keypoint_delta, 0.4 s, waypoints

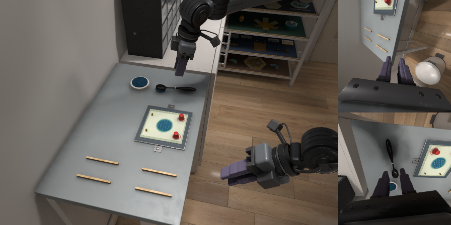R 33 537 717, -19 98 -1, 4 0 -100, 28. L 143 551 315, -71 69 13, 68 72 -13, 20. Base. Camera 641, 0 72 69, 100 0 0

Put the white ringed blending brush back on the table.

done
